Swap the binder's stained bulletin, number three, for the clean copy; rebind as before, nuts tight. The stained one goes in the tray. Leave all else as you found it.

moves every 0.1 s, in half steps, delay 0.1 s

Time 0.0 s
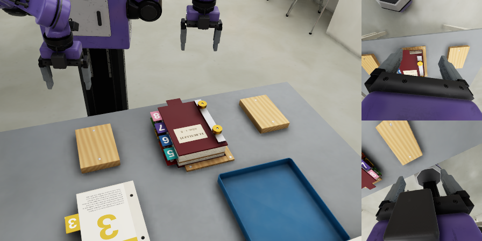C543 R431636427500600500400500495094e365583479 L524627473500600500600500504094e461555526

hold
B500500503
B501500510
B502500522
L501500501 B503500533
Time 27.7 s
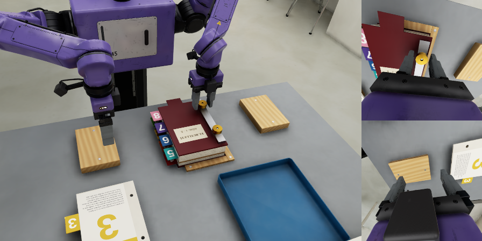C543 R459650399500600500532500405094e380589425 L529663443500600500598500522040e552561508

L501500501499654501500e585562501
L500500500500654500500
L501500499500654500500
L501500499500654500500e562566496
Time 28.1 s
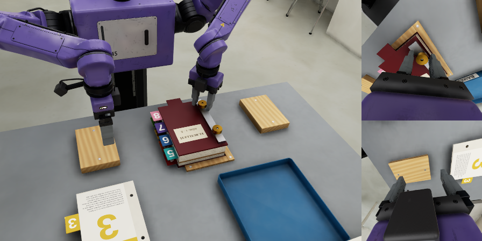C543 R459650399500600500532500405094e380589425 L529663443500600500582500443040e565570509

L501500499499654501500
L500500500499654501500
L501500501499654501500
L500500500500656500500e538556495
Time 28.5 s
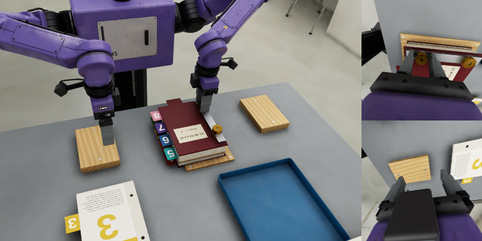C543 R459650399500600500532500405094e380589425 L529663443500600500514500401040e574580508

L500500500500656500500
L500500500500656500500
L500500500499654501500
L500500500499654501500e524548495
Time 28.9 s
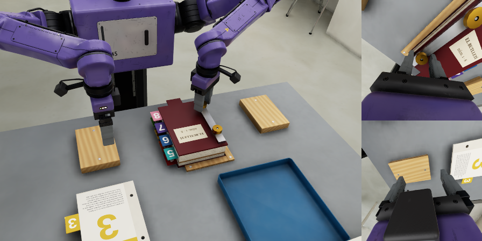C543 R459650398500600500532500405094e380589425 L529663443500600500436500423040e580588507

L500500500499654501500
L500500500499656501500
L500500500500656500500
L500500500500656500500e515542495
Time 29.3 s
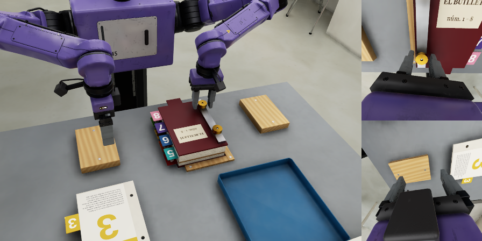C543 R459650399500600500532500405094e380589425 L529663443500600500400500494040e583595506

L500500500500656500500
L500500500499654501500
L500500500499648501500
L500500500500608500500
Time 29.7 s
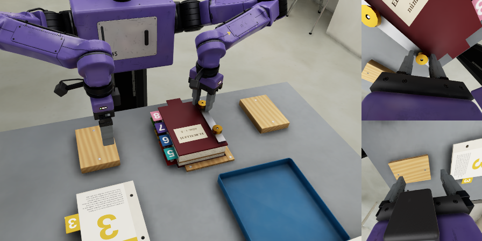C543 R459650398500600500532500405094e380589425 L529663443500600500428500570040e585601505

L500500500500558500460
L500500500500482500500
L500500500500420500500e497486503
L500500500500376500500
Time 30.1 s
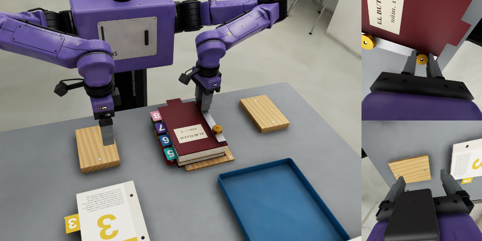C543 R459650399500600500532500405094e380589425 L529663443500600500449500586029e586603505

L500500500500356500500
L500500500500348500500
L500500500500346500500e489466506
L500500500500344500500
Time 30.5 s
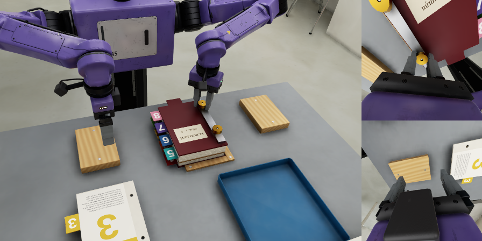C543 R459650399500600500532500405094e380589425 L529663443500600500404500529029e584599506

L500500500500344500500
L500500500501344499500e482460502
L500500500501344499500
L500500500501344499500
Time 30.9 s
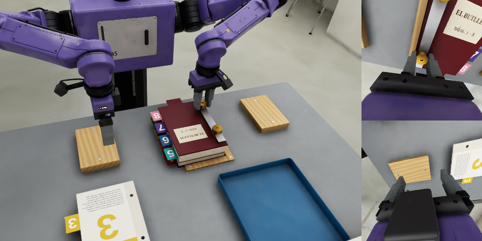C543 R459650399500600500532500405094e380589425 L529663443500600500414500449029e582593506

L500500500501344499500
L500500500501344499500e470450505
L500500500501344499500
L500500500501344499500
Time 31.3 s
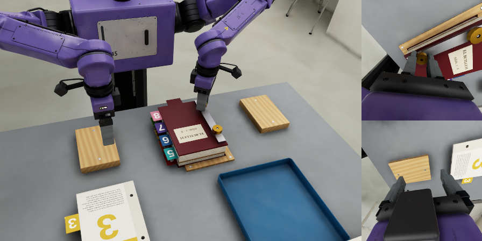C543 R459650399500600500532500405094e380589425 L529663443500600499480499402029e578585507

L500500500501344499500e458442504
L500500500501344499500
L500500500501344499500
L500500500500344500500e439438503
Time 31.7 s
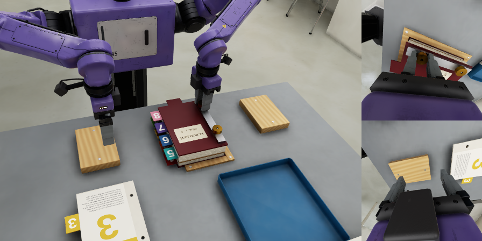C543 R459650399500600500532500405094e380589425 L529663443500600499558499419029e572577508

L500500500500344500500
L500500500500344500500
L500500500500346500500e419442500
L500500500500346500500
